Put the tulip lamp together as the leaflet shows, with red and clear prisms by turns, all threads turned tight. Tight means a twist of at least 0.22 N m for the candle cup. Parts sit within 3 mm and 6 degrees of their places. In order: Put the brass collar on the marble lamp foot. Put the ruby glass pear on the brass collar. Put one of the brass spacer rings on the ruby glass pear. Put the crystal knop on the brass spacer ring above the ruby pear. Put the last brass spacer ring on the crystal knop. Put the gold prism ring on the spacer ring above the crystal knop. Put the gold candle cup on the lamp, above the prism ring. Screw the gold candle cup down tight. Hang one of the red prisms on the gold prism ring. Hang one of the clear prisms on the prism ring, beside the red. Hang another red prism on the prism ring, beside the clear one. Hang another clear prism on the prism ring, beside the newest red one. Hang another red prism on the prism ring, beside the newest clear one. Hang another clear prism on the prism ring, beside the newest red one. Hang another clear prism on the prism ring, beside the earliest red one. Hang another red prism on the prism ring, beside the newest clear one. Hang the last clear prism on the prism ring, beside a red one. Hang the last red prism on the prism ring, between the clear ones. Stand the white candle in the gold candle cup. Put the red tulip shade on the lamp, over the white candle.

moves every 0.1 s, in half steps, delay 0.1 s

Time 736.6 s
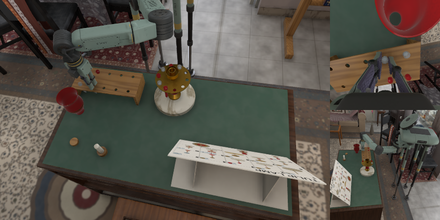C561 R397697398500600500410500543016e482652426

R502412500
R508400497500492500500
R519398495500484500500
R544410488500478500500
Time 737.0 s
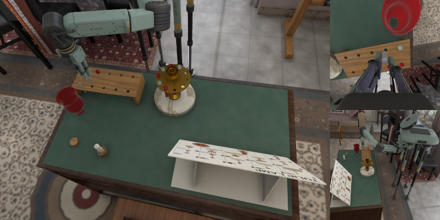C561 R399678397499600500407499538016e480642429

R569426482500476500500
R588446476500474500500e548472533
R597462474500472498500e553480536
R601474472500470498500e554490534
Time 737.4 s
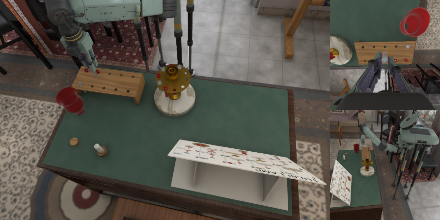C561 R417665393499600500402499519016e490636436

R603480471500470498500e552494532
R603484472500470500500e550496531
R603488472500470500500
R603490472500470498500
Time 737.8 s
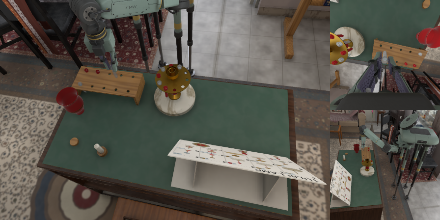C561 R440661387499600500400499495016e501636443

R603490472500470498500
R601492472500470500500
R605492471500470500500
R605494471500472498500
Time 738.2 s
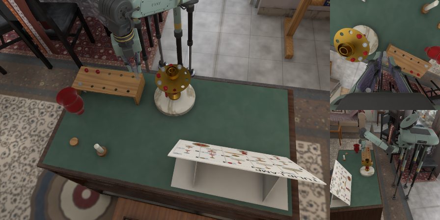C561 R466659380499600500405499470016e509636449

R603494472498474498500
R599498474498476498500
R593502475500476498500
R574512480500482498500
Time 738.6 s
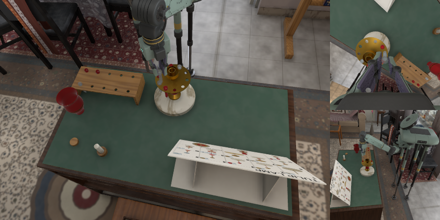C561 R485659375499600500411500455016e512637452

R553522485498488498500
R525524492498492500500
R508522497
R502514500
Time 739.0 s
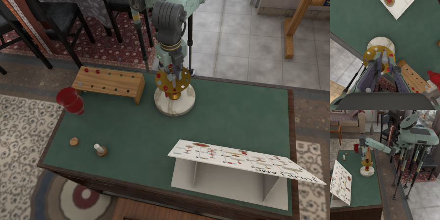C561 R493664373499600500414499449016e515640453

R500504500
hold
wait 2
R498508500
R496518499e504500503
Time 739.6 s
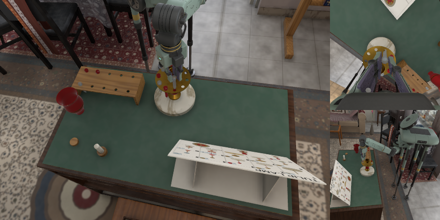C561 R493664373500600500414500449016e515640453

R498526498502500500500
R500530500
R500542500
R500552500
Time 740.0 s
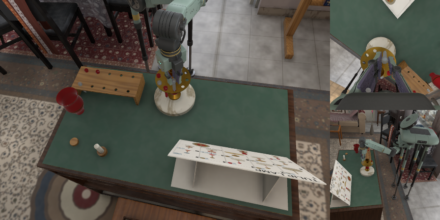C561 R492671373500600500414500449016e517643453

R500550500
R500540500
R500526500
R500516500
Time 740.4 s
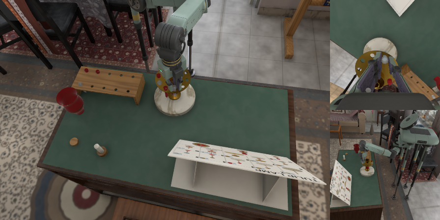C561 R492681373500600500414500449016e520647454

R500508500
hold
hold
R500500500500500500507
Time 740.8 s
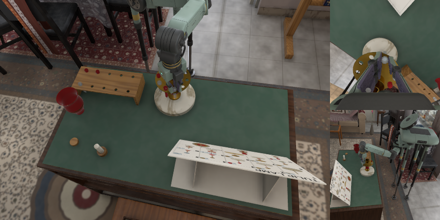C561 R492682373500600500414500449016e520648454

hold
hold
hold
hold
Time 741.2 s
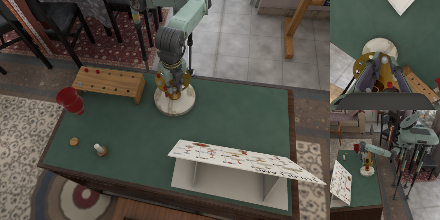C561 R492682373500600500414500449023e520648454

hold
R500480500
R500458500500500500512
R495438503500502500500
R487426506500504500500
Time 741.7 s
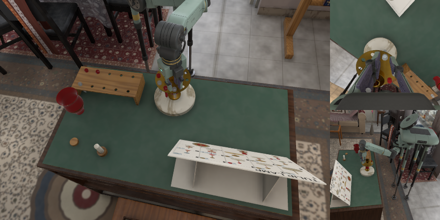C561 R492674373500600500414500449030e518644454

R465432515500508500500
R445454528500510500500
R424482537500510500500
R413506544500510500500
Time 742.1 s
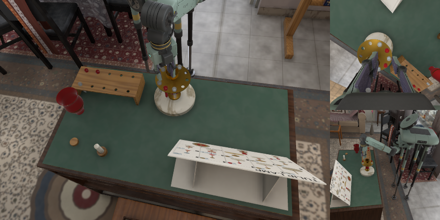C561 R481664379500600500411500455035e515638454

R406520547500512500500
R409524545502514500500
R409526545502514500500
R409528545502514502500e489498490
